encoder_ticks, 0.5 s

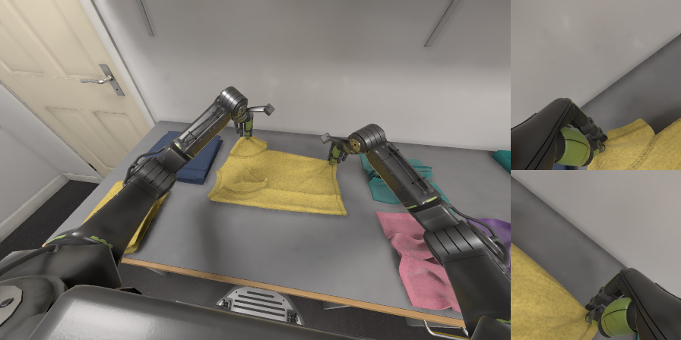R joints 53 33 -46 84 36 -74 35, 620 -219 858, 1 1 -100, 100 -1 1, 0, tips 15 40 125, 21 52 126, 4 49 125, -13 46 121, -28 49 110. L joints 63 18 -47 74 31 -81 37, 655 126 917, 1 -1 -100, -100 -1 -1, 0, tips 14 -41 124, 22 -50 126, 5 -51 125, -12 -46 122, -27 -49 109. Torso joints 381. Base. Head 9 49. Camera 101 11 1347, 65 10 -75, 15 -99 0
2651,2427,1525,3008,2455,1206,2447,0,15,40,125,21,52,126,4,49,125,-13,46,121,-28,49,110,2770,2255,1512,2893,2401,1124,2470,0,14,-41,124,22,-50,126,5,-51,125,-12,-46,122,-27,-49,109,381,0,0,2048,2146,2602

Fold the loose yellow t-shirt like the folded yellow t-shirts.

2610,2485,1519,3128,2413,1224,2515,0,22,85,96,18,23,111,5,37,118,-13,46,121,-28,49,110,2706,2323,1517,3119,2360,1058,2549,0,22,-85,96,17,-23,112,5,-38,118,-12,-46,122,-27,-49,109,380,0,0,2048,2148,2601
